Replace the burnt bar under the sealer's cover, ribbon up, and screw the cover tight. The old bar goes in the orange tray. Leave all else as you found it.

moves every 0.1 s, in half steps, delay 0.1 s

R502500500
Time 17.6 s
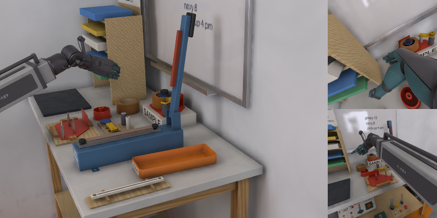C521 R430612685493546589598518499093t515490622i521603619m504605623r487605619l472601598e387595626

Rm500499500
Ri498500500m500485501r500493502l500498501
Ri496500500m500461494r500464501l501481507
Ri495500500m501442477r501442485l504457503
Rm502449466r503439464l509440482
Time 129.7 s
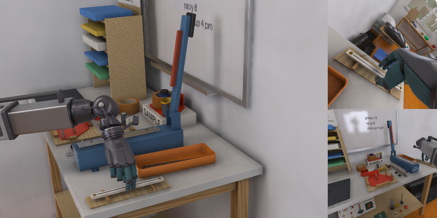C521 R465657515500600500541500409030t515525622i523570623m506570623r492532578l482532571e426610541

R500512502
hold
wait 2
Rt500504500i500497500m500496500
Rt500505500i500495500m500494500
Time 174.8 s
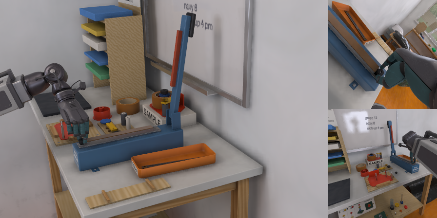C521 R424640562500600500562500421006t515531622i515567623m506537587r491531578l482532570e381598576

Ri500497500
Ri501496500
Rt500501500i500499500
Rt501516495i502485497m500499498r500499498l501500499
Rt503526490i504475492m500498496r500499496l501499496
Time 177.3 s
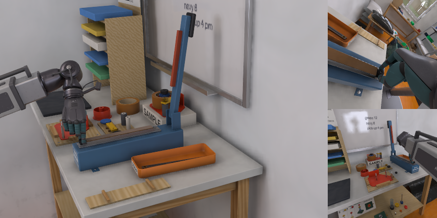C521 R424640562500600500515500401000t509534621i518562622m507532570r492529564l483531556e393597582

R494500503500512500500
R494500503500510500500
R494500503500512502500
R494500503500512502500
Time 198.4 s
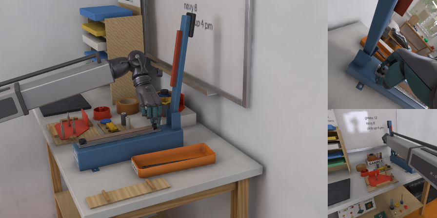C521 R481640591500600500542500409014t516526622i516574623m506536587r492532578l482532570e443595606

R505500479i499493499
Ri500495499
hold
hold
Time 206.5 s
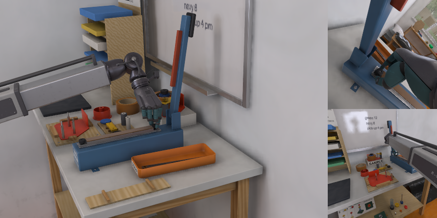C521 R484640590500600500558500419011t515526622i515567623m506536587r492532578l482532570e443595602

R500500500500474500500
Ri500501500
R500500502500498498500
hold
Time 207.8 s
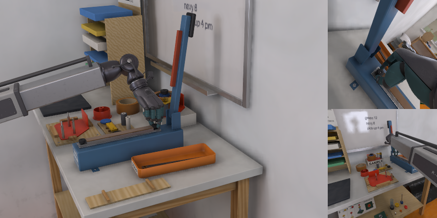C521 R484640589500600500567500426006t515529622i516564622m506536587r492532578l482532570e440596600

Rt504530487i505472490m500498496r500499496l501499496
Rt506540477i508460480m500498496l502499496
Rm500498496r500499496l502499496
Rt505538478m500498496r500499496l502500496
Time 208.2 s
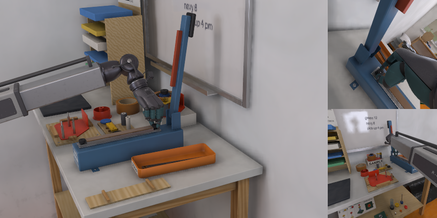C521 R484640589500600500567500426000t516533621i516562622m506534583r492530575l483531566e440596600

Rm500498496r500499496l501499496
Rm500499496r500499496l501499496
Rm500499496r500499496l500499496
R502500500500502500500m500499496r500499496
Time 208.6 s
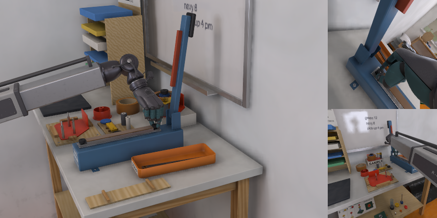C521 R484640590500600500567500426000t515533621i516562622m507533578r492529570l484530561e440596600

R500500500500514502500m500499496r500499496l500500498
R500500500500526502500m500499496r500499496l500501498
R500500500500530500500
R500500500500532500500t508537478m500500497r500500497
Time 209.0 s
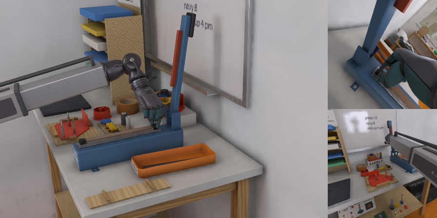C521 R484640590500600500555500417000t513533621i516562622m507531573r492528566l483531557e443595603

R500500500500532500500
R500500500500532500500
R498500498500532500500t511537478m500501498r500501498
R498500498500530502500
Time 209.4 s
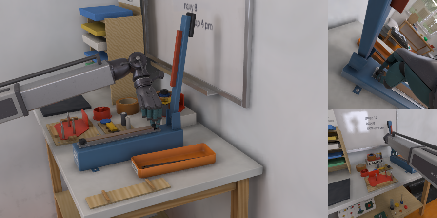C521 R484640590501600500534500406000t510533621i517562622m507532571r492528565l483531557e448595606

R498500500500524502500
R498500500500516502500t513538477r500500498
R498500500500512500500
R498500500500512500500
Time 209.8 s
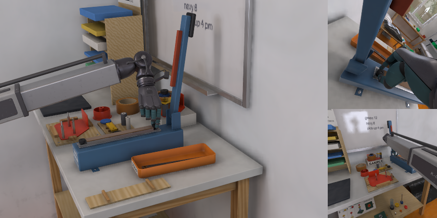C521 R484640590500600500521500402000t510533621i517562622m507533570r492529564l483531557e452595607

R496500500500510502500
R496500499500510502500t513538477i507462481
hold
hold
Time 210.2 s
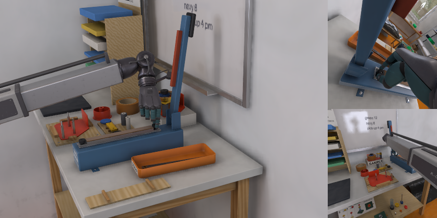C521 R485640589500600500515500401000t518533621i516561622m507533570r492529564l483531557e454595608

R498498500500500500500
hold
Rt504536479
Rt496519489i508463478
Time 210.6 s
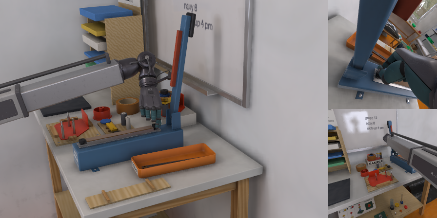C521 R485640588500600500514500401000t526554612i517556621m507533570r492529564l483531557e454595607

R497498510t495518490
Rt495519489
Rt497518488r499500499
R496498513500490500500t495507495i505473488m500500503r499500502l500500502
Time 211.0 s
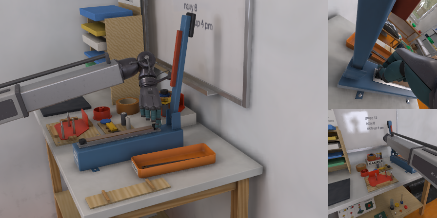C521 R485640588500600500515500401000t527557613i517556621m507533570r492529564l483531557e454595607

R494498513500482500500t491486504i500495499m500501510r500499505l500500509
R494498515502474500500t490470507i498512501m500501513r500501509l500501509
R494498517502470502500t490469507i498514501m500503512l500501511
R490496517500472502500t488464509m499503508r499501504
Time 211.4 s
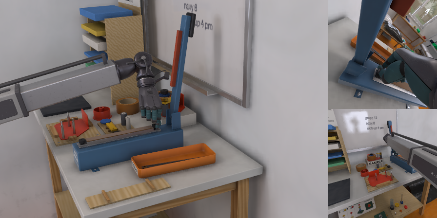C521 R485640589500600500530500405000t525551612i515566623m507534582r492529573l482531566e450595606

R490500513500476500500t486461510i499505500r499501503l500501505
R486506504500484500500t488466507m500501502r499501502
R483502494500490500500t497491502i500499500r500501502
R494498483t503508500r500501501
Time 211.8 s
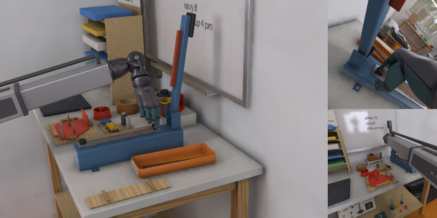C521 R482640590500600500541500409026t511512622i515571623m506536587r491531577l482532570e444595606

R511498476t505513500
R533500490
R544500515t501504500
R521500544t501504500
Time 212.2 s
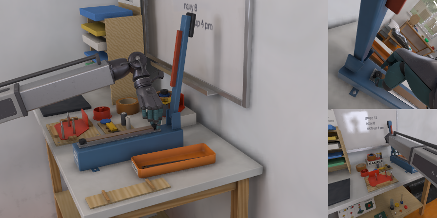C521 R488640589500600500542500409014t515524622i515570623m506536587r491531578l482532570e450595604

R487500558t500504500i500499500
R458500533t500502500
R449500498
R466500470
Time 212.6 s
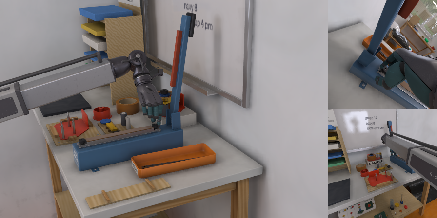C521 R483640596501600500543500410013t515526622i520572624m506536587r491531578l482532570e444595610

R483500458i495496499
R487498461i492497499
hold
Ri491505500
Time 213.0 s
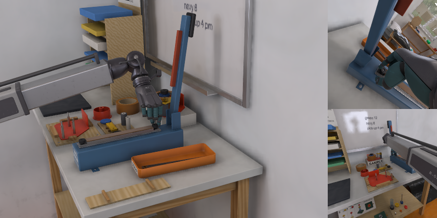C521 R484640593501600501545500411008t515526622i521563623m506536587r491531578l482532570e445594607

Ri490507500
R477498473i489508500
R496496500500500500500i489507499
Ri496499499
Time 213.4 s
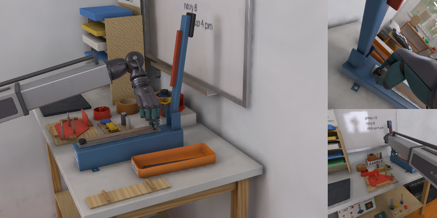C521 R482639590501600501544500410012t515527622i514571623m506536587r491531578l482532570e444595605

Ri499498500
Ri500493500
Ri500493500
R502502498500494500500i500492499
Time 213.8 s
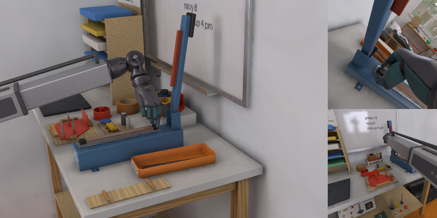C521 R484639592501600501545500411013t515527622i514573623m507536587r491531578l482532570e445595607

R503504490500480502500
R502506488498470502500i500492499
R503504494500462500500
R502500498500468500500
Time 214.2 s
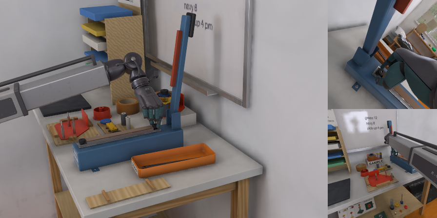C521 R484640590500600500564500423010t515526622i515566622m507536587r491531578l482532570e442595602

R500498500500484500500i500498500
Ri500499500
R500500502i499500500
hold
Rt500499500i500501500
Ri500501500
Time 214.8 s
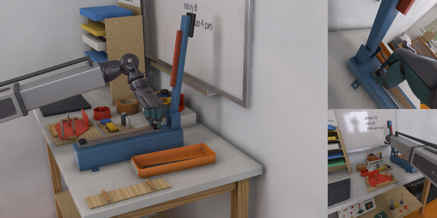C521 R484640590500600500567500426011t515526622i515568623m507536587r491531578l482532570e440595600

R500500502i500502500
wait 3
R500500500t500502500
R498500498t500506500i500497500
hold
R500500498t500505500i500497500
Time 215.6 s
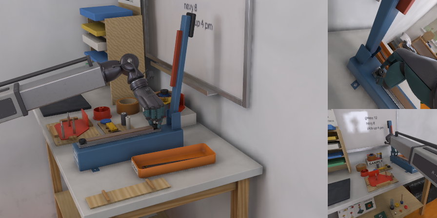C521 R484640590500600500567500426008t515529622i515567623m507536587r491531578l482532570e440595600

Rt500504500i501496500
Rt500504500i500501500
Rt501515494i502484496m500499498r500500498l501500499
Rt504529485i506468488m500498496r500499496l501499497
Rt506539476i509457479m500498496r500499496l502499496
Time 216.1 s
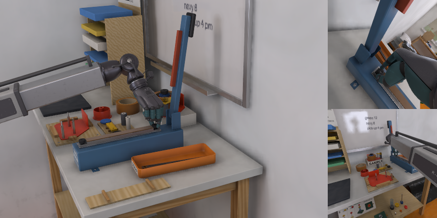C521 R484640590500600500567500426001t515533621i516563622m507535584r492531576l482531568e440595600

Rm500498496r500499496l502499496
Rm500498496r500499496l502500496
Rm500499496r500499496l501499496
Rm500499496r500499496l501499496
Rm500499496r500499496l501499496
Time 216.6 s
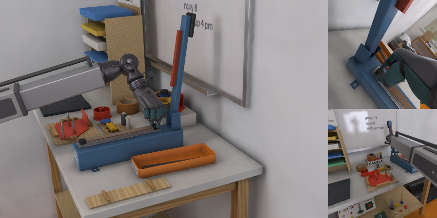C521 R484640590500600500567500426000t515534621i516563622m507533579r492530572l483530563e440596600

Rm500499496r500499496
Rm500499496r500499496
R500498502500508500500m500499496r500499496l500501499
R500498502500516500500
